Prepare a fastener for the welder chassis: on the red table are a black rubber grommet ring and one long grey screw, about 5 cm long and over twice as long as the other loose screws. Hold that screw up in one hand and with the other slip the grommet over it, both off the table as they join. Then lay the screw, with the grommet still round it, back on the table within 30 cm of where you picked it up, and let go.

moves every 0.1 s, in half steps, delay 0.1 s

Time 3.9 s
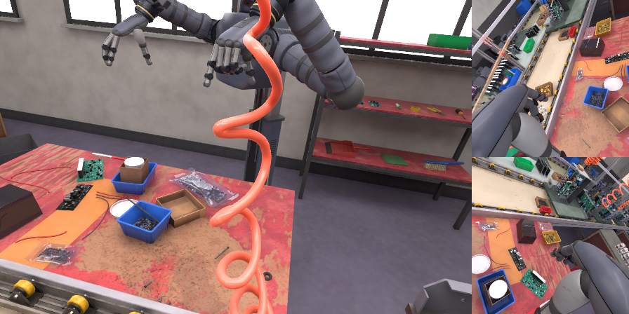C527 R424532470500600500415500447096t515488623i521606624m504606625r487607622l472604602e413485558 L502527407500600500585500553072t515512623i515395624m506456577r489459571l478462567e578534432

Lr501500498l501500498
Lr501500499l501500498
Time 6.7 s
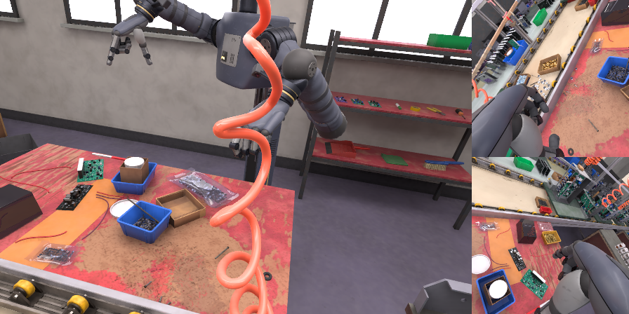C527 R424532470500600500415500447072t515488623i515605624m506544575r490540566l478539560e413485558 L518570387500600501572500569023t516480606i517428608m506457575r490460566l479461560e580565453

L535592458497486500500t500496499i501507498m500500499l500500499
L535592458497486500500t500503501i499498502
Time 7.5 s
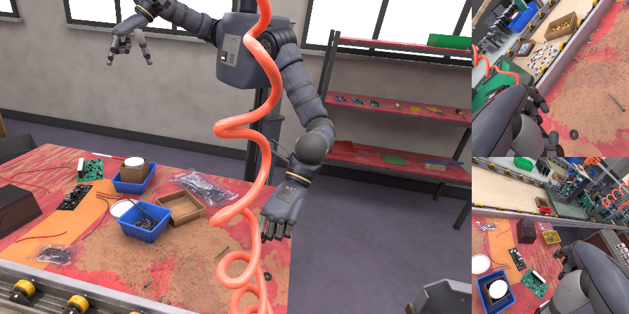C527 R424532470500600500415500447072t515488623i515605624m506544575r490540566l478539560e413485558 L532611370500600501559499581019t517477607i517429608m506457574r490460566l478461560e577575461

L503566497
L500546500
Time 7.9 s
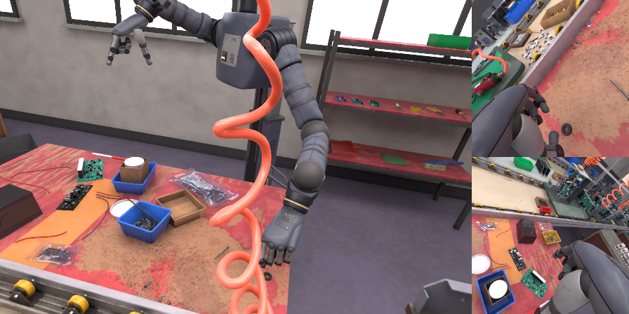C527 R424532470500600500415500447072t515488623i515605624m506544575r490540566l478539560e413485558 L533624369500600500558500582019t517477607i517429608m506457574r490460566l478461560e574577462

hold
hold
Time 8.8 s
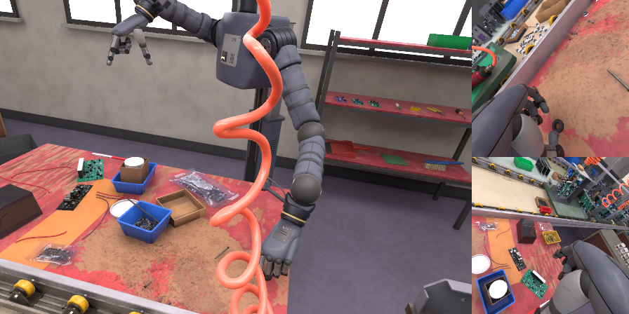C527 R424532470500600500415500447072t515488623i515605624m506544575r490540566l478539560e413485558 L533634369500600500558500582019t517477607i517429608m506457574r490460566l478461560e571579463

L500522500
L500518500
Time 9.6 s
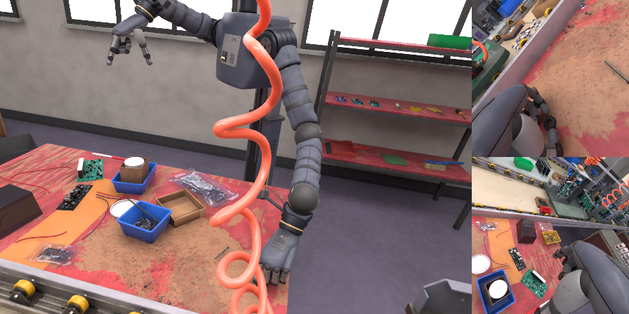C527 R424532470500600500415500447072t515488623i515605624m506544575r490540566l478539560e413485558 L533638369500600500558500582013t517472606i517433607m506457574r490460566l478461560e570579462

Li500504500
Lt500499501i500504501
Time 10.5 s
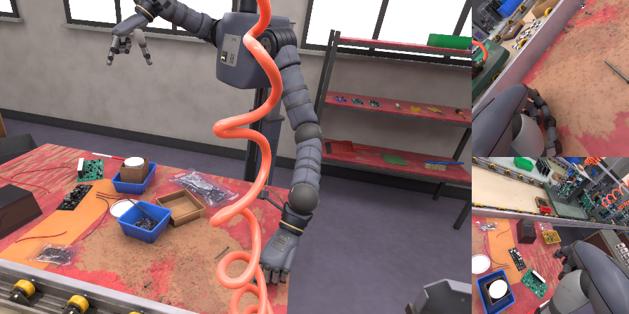C527 R424532470500600500415500447072t515488623i515605624m506544575r490540566l478539560e413485558 L533638369500600500558500582009t517471606i518437607m506457571r490460563l479461557e570579462

Lt501497499m500500497
Lm500500497r500499498l500499498
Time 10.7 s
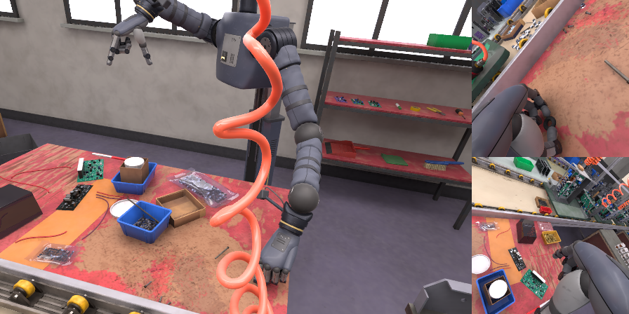C527 R424532470500600500415500447072t515488623i515605624m506544575r490540566l478539560e413485558 L533638369500600500558500582009t517470606i518437607m506457569r490460561l479461555e570579462

R501502499t500504501i500491501 L500500500
R506506497499502493500t500512501i500483499 L500492500t500498499m500499498r500499499l500499499
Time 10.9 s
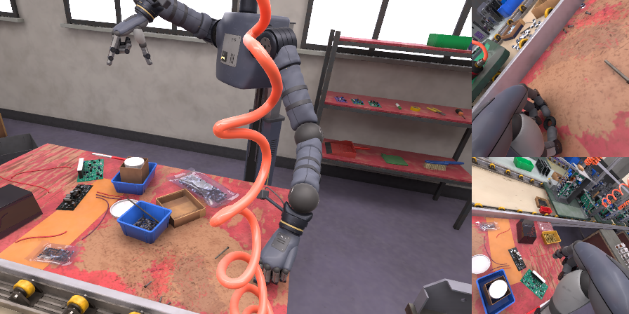C527 R424532470500600500415500447070t515488623i515603624m506544575r490540566l478539560e413485558 L533638369500600500558500582008t518470606i518437607m506457568r490460560l479460555e570579462

R510514493499504487500t500511501i500484497 L500484500r499499499
R516522490497506480500t500512499i500486488 L500474500t500499499
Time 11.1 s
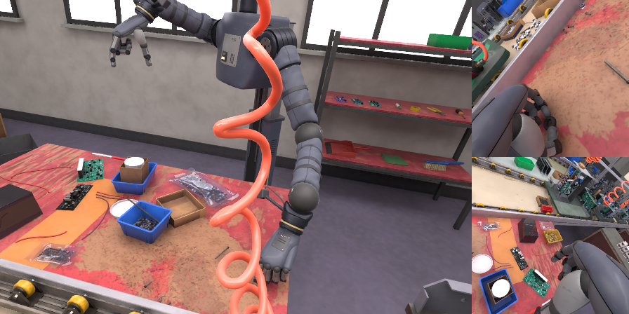C527 R425533469505600500415504448054t515497624i515589623m506544575r490540566l478539560e412486557 L533637369500600500558500582009t518470606i518437608m506456567r490459560l479460554e571579463

R524530488496510473500t500510494i501488484 L500466500m500500501
R527536485495512466500t500512487i501489487 L500450500r500500501l501500501
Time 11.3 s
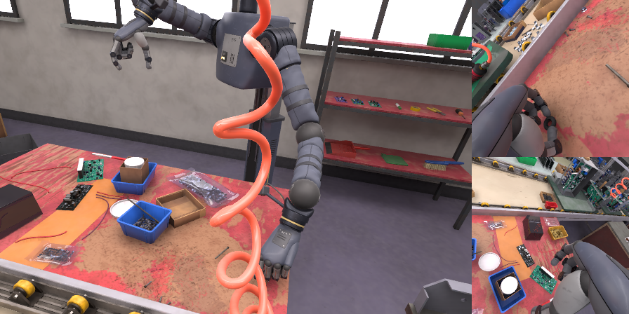C527 R428536468514599498414511451043t515504623i516581614m506544575r490540566l478539560e412490556 L533633369500600500558500582009t518470606i518437608m506456567r490459560l478460554e572578463

R529540483493510465500t501512484i501491494 L497436503503500503500
R530540485495510463500t501511487i500497498 L490424515504502510500
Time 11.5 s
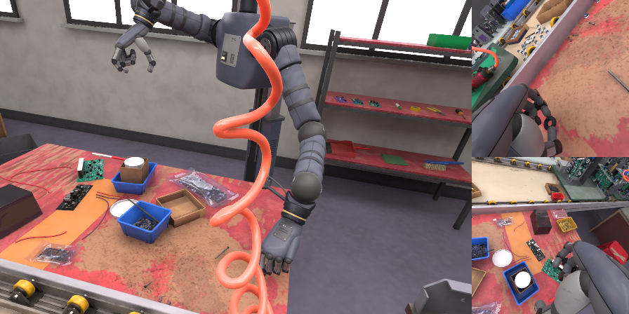C527 R432541465527596495414522454032t516512613i516575608m506544575r490540566l478539560e411494556 L533627369499600500558500582009t518470606i518437608m506456568r490459560l479460555e574577462

R531540484496512465500t499505497i500497499 L481420529508502517500
R531540484495512466500t500509499i502489496m500500497r500501498l501500498 L472436543512504524500
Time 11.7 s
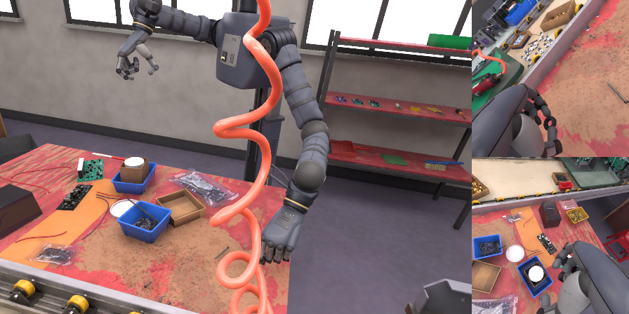C527 R435545463540591492416533457026t516517608i516573607m506544575r490540566l478539560e410499555 L531618372493600503558502581009t518470606i518437608m506456568r490459561l479460555e576576463

R531540484493512465500t500504499i500499500m500500499r500500499l501500500 L465458553514504531500
R530542485495512463500t501508496i501495499m500500499r500500499l501500499 L462472559515506533500
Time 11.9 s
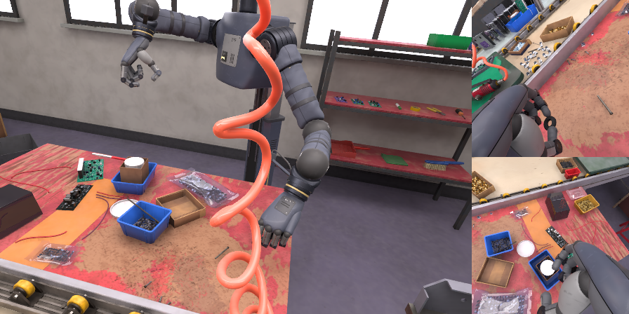C527 R440549461551585488419543460019t516521608i518567606m506544573r490540565l479539559e409505554 L527613378482598508559504581009t518470606i518437608m506456568r490459561l479460555e577578466

R530542485495512463500t500496498i499505502m500500502r500500501l500500501 L462474559515506533500
R533542485495512463500t500499499i500500501m500500501 L462472556514506534500t499498499
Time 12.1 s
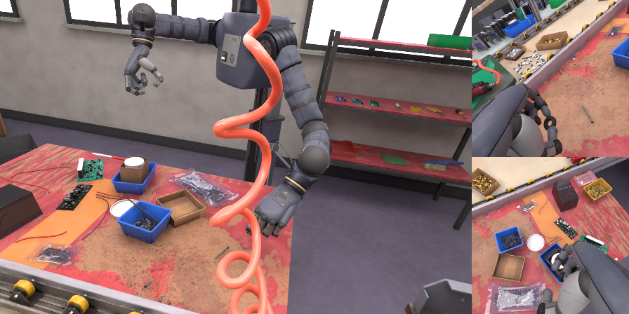C527 R443553459562577484424553463017t516524606i517568606m506544573r490540565l479539559e409511554 L522610384471595513560507579009t518470606i518437608m506456568r490459561l479460555e577580470

R533542485493510465500i499504501 L462474556515504533500i501504499r500500499l500500499
R533542485493510465500t500501500 L461474557515504533500m500500499
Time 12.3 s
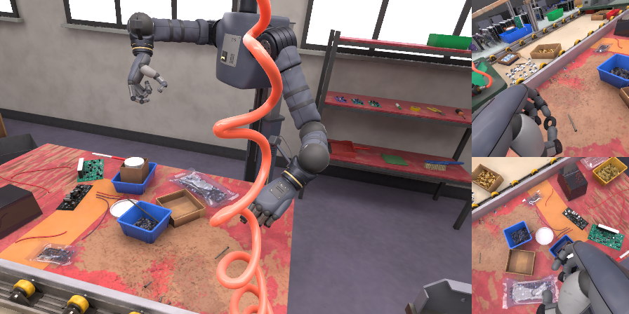C527 R447558458571568480430562464021t516521606i517570607m506544574r490540566l479539560e409517554 L518607391460590519560511579009t517470607i518437608m506456568r490459561l479460555e576582474

R531544484496512465500 L461474557516506534500i501503499r500499499
R531544484496512465500 L461476557516506534500
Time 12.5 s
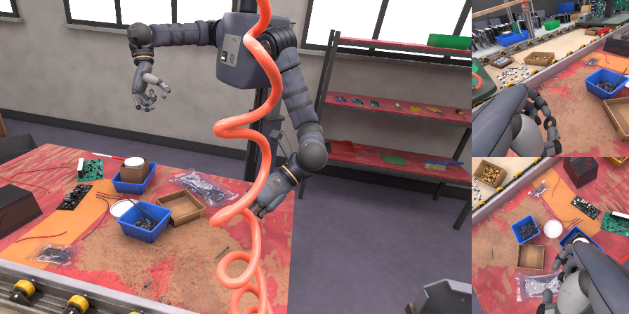C527 R451562455578557475438571466021t516522606i517572607m506544574r490540566l479539560e409524555 L513603397449583525560514578009t517470607i518437608m506456567r490459560l479460554e574584477

R534544484493512465500 L461476557514506534500e472526541
R536544485493512465500 L461476557514506534500
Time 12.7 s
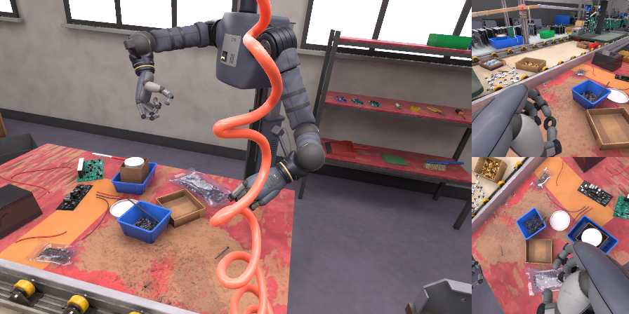C527 R455567453584546471446578467021t516522606i517572607m506544574r490540566l479539560e410531555 L508600404440574530560517578009t517470607i518437608m506456567r490458560l479460554e572587482

R536542485495512463500 L461474557515506533500t501498499i500503499
R534542484495512463500 L461474557515504533500t501499499
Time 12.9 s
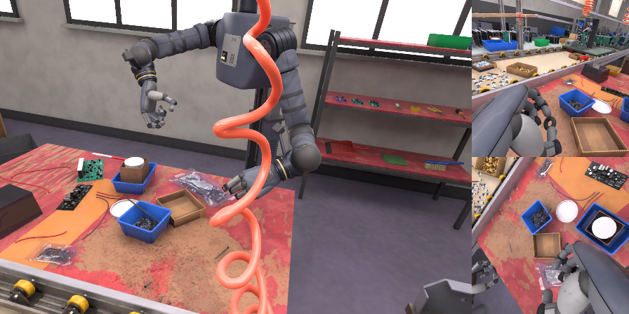C527 R459571451588533466456584468021t516522606i517572607m506544574r490540566l479539560e412538556 L504597410432564535559520578009t517470607i518437608m506456567r490458560l479460554e569589486

R534544484495512466500 L461476557515504533500m500500501
R536544485495512466500 L459476559514506534500e488510542
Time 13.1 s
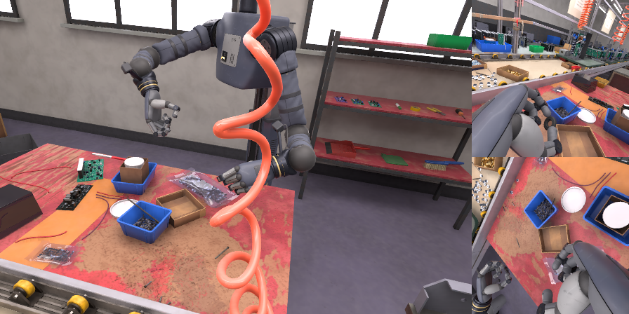C527 R463575449590520462466588468021t516522606i517572607m506544574r490540566l479539560e415545556 L499594417425554539558523578009t518470607i518437608m506456567r490458560l479460554e566591491

R536544485495512463500 L459478559514506534500r500500501l500500501e508500540
R537546484495512463500 L459478559515506533500e516496537
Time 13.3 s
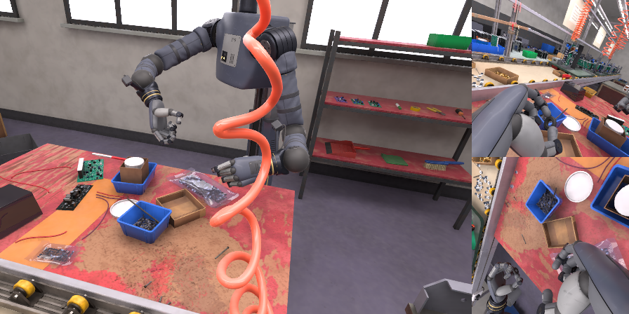C527 R467579447590507457477592467021t516522606i517572607m506544574r490540566l479539560e419553557 L495591423420542544556527578009t518470607i518437608m506456568r490458560l478460554e566591496

R538544482495512466500 L458478557515506533500e515496536
R543538481495510469500 L455482554514504529500e514496531
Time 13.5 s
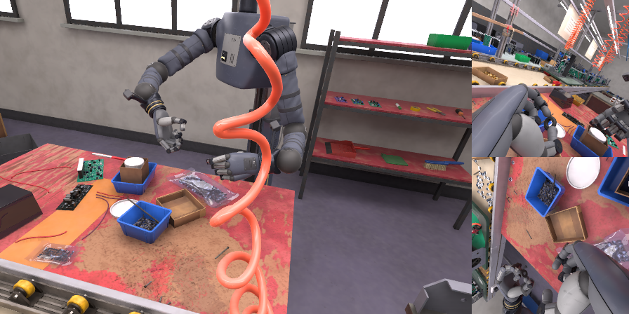C527 R471584445588495454488593466021t516522606i517572607m506544574r490540566l479539560e424560557 L490588430417529547555529579009t518470607i518437608m506456568r490458561l478460555e568591500

R544528479496508473500e537532489 L455488549511502523500e515496524
R540514481499506484500e516502482 L463496536505502514500e517494512
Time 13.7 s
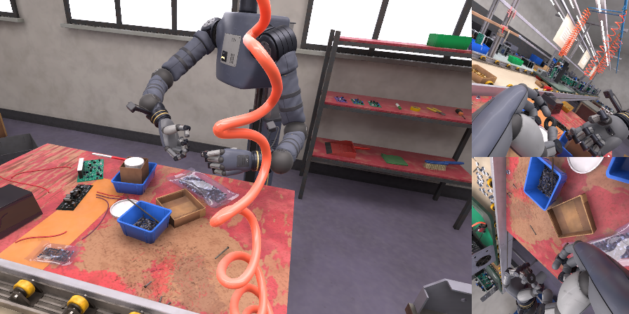C527 R476587443586484451497594465021t516522606i517572607m506544574r490540566l479539560e429564556 L485586435415520549553530579009t518470607i518437608m506456568r490458561l478460555e570591502

R531500484e502484479 L471502522e517494500
R517496489e500486486 L484504510e510496496
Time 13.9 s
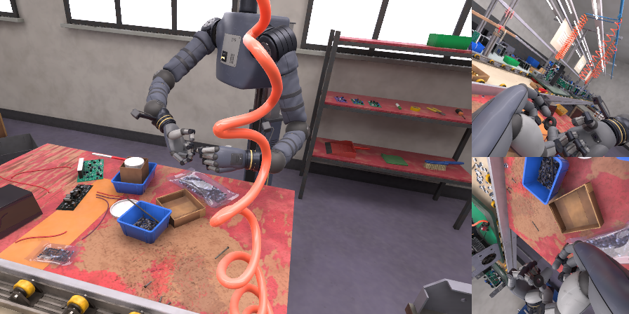C527 R479587441585482450499594465021t516522606i517572607m506544574r490540566l479539560e429563554 L482586438415517550553531579009t518470607i518437608m506456568r490458561l478460555e571590503

Re500494494
hold
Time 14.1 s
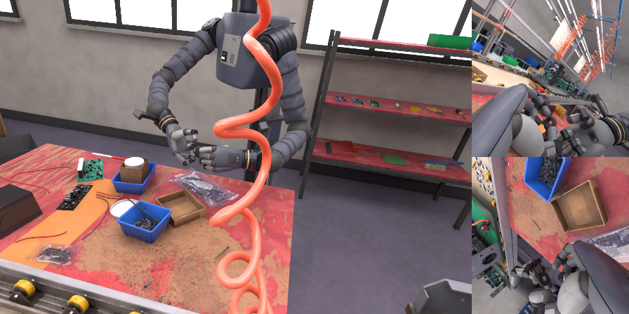C527 R480587440585483450499594465021t516522606i517572607m506544574r490540566l479539560e429562553 L481587438415517550553531579009t518470607i518437608m506456568r490458561l478460555e572590502

hold
hold
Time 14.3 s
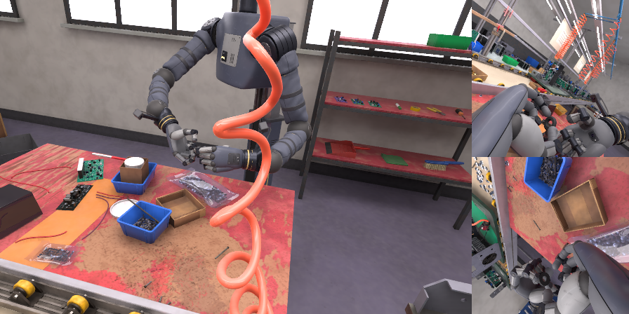C527 R480587440585483450498594465021t516522606i517572607m506544574r490540566l479539560e429562553 L481587438415517550553531579009t518470607i518437608m506456568r490458561l478460555e572589502

L500500500
R507500496
R514500489e503488483
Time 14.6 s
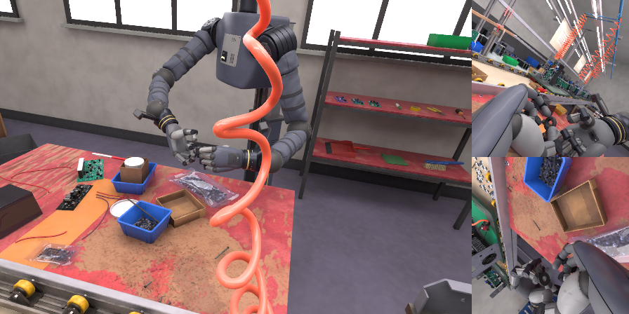C527 R480587440585483450498594465021t516522606i517572607m506544574r490540566l479539560e429562553 L481587438415517550553531579009t518470607i518437608m506456568r490458561l478460555e572589503

R521500485e503484477
R520498483e507488482
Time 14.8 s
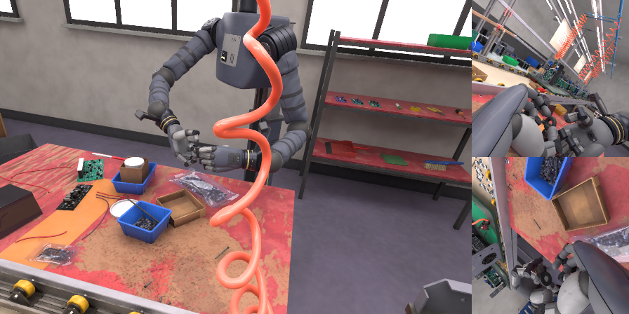C527 R482587438585483450498594465021t516522606i517572607m506544574r490540566l479539560e430560550 L481587439415517550553531579009t518470607i518437608m506456568r490458561l478460555e572590503

R516498490
R506498497
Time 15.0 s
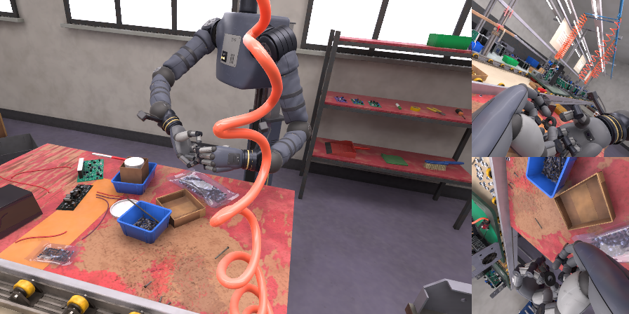C527 R484586437585483450498594465021t516522606i517572607m506544574r490540566l479539560e430559549 L481587438415517550553531579009t518470607i518437608m506456568r490458561l478460555e572590502

hold
hold
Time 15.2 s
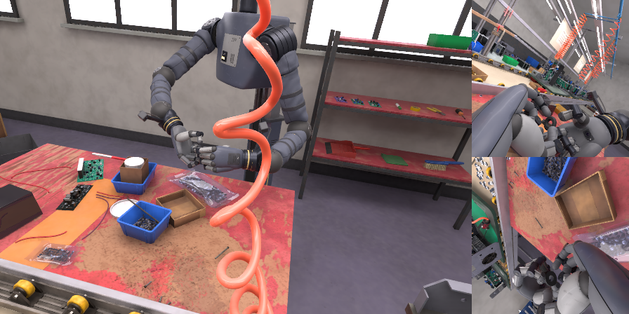C527 R485586437585483450498594465021t516522606i517572607m506544574r490540566l479539560e431559549 L481587438415517550553531579009t518470607i518437608m506456568r490458561l478460555e572590502

hold
Rt501504500i501495500
hold
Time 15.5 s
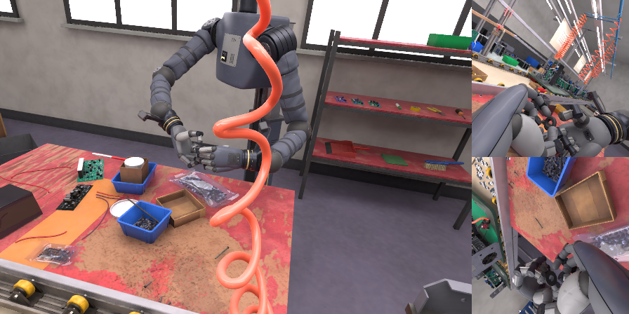C527 R484586437585483450498594465021t516522606i517572607m506544574r490540566l479539560e430559549 L481587438415517550553531579009t518470607i518437608m506456568r490458561l478460555e572590502

Rt501504500
Ri500495500
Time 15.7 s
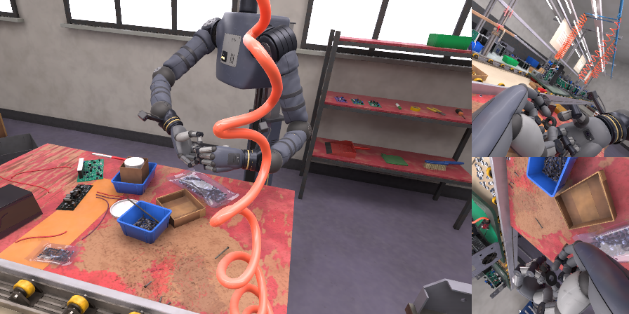C527 R484586437585483450498594465016t517525606i517568607m506544574r490540566l479539560e430559549 L481587438415517550553531579009t518470607i518437608m506456568r490458561l478460555e572590502

Rt500502500i500495500
Rt500502500
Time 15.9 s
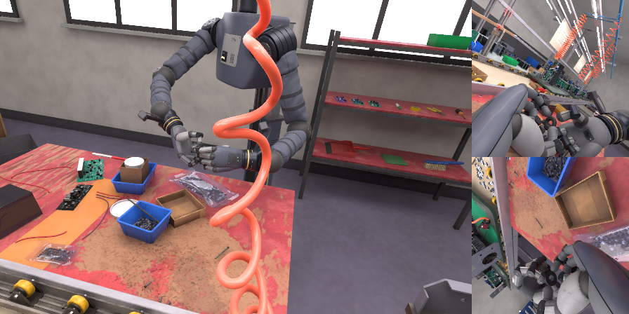C527 R484586437585483450498594465014t517526606i517566608m506544574r490540566l479539560e430559549 L481587438415517550553531579009t518470607i518437608m506456568r490458561l478460555e572590502

Rt500503500i500501500 Lt498499499
Rt500503500
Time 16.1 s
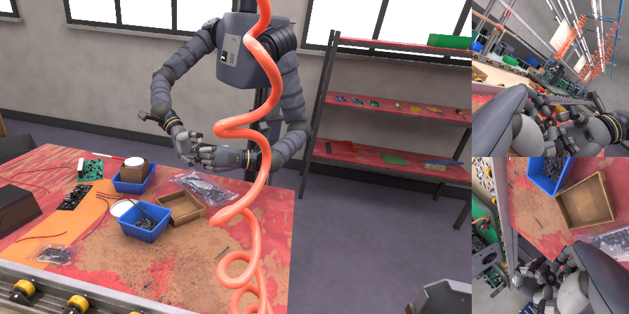C527 R484586437585483450498594465011t517528606i518564608m506544574r490540566l479539560e430559549 L481587438415517550553531579009t518470607i518437608m506456568r490458561l478460555e572590502

Rt500503500
Rt500504500
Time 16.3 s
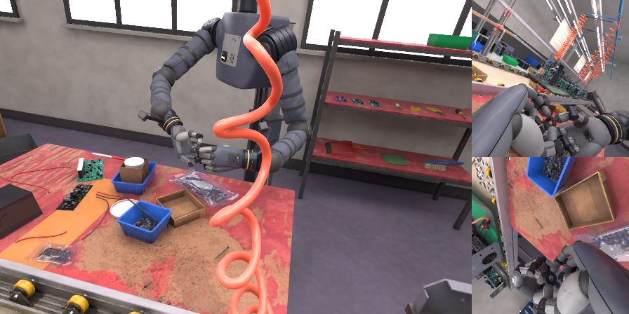C527 R484586437585483450498594465011t517529606i517566608m506544574r490540566l479539560e430559549 L481587438415517550553531579009t517470607i518437608m506456568r490458561l478460555e572590502

hold
Rt500499500i500499500
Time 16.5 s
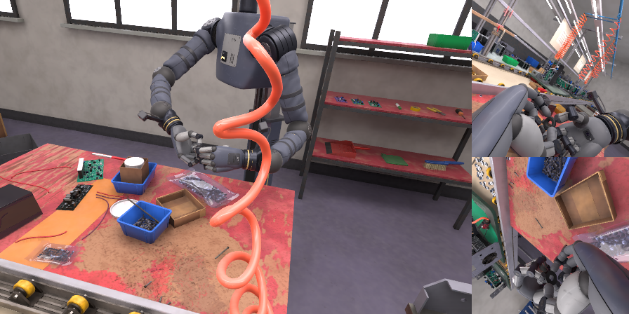C527 R484586437585483450498594465009t517531606i517567608m506544574r490540566l479539560e430559549 L481587438415517550553531579009t516470607i518437608m506456568r490458561l478460555e572590502

Rt500500499i500497499m500500498r500500498l500500499
Rm500500497r500500497l501500497
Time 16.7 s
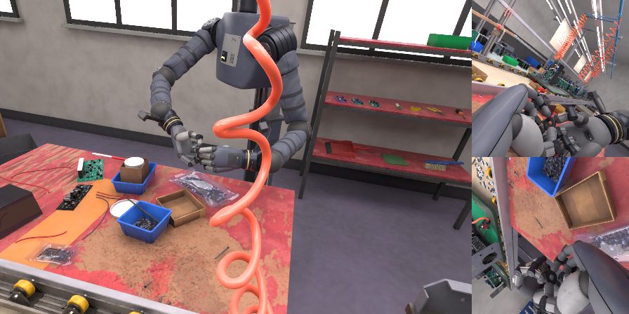C527 R484586437585483450498594465009t517531606i517567608m506544574r490540566l479539560e430559549 L481587438415517550553531579009t516470607i518437608m506456568r490458561l478460555e572590502

Rm500500497
Rm500500497r500500497 Lt501498499i500502499
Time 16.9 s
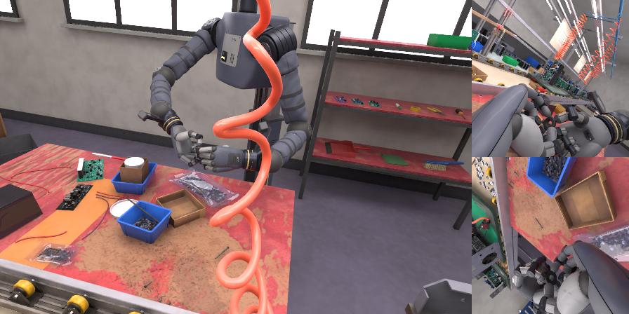C527 R484586437585483450498594465009t517531606i517566608m506544572r490540564l479539558e430559549 L481587438415517550553531579009t516470607i518437608m506456568r490458561l478460555e572590502

Rt501501500m500500497l500501498
Rr500501498
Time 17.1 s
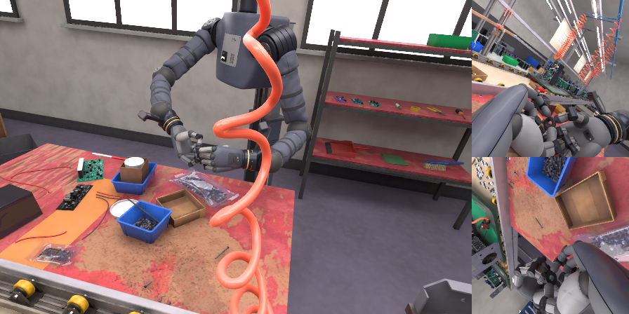C527 R484586437585483450498594465009t517530606i517565607m506544570r490540563l479539557e430559549 L481587438415517550553531579009t516470607i518437608m506456568r490458561l478460555e572590502

hold
Rr500501499 Lt500499499i500501499
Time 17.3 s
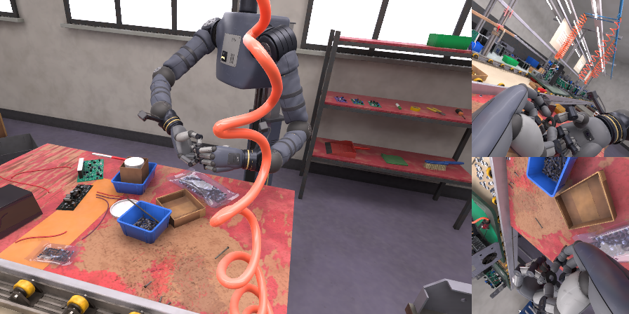C527 R484586437585483450498594465009t518530606i517565607m506544569r490541561l479540556e430559549 L481587438415517550553531579009t517470607i518437608m506456568r490458561l478460555e572590502

Rt500502499 Lt499500500i500501500
Lt500502500i500499500
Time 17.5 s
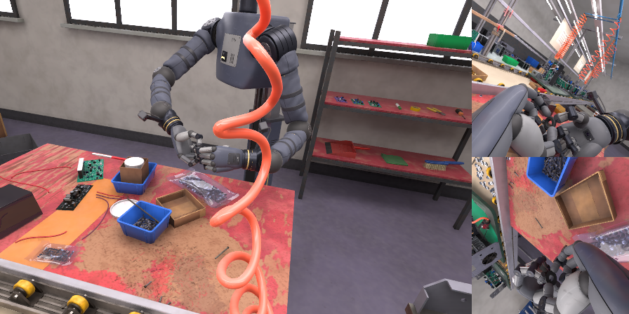C527 R484586437585483450498594465009t518530606i517565607m506544569r490541561l479540555e430559549 L481587438415517550553531579009t517470607i518437608m506456568r490458561l478460555e572590502

Lt500504501i500497500
Lt500505501i500496500
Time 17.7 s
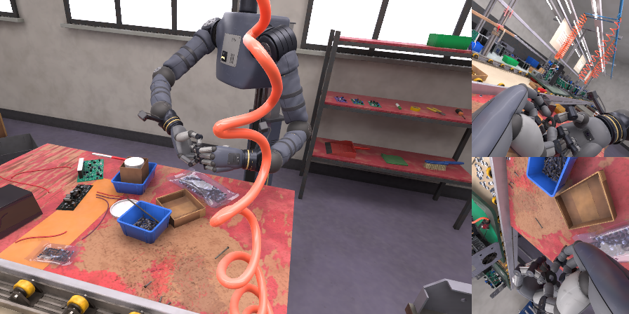C527 R484586437585483450498594465009t518531606i517565607m506544569r490541561l479540555e430559549 L481587438415517550553531579010t517471607i518436608m506456568r490458561l478460555e572590502

Rt500501500 Lt500506501i499493500m500500502r500501501l500500501
Lt500504499m500500504r500501503l501501502
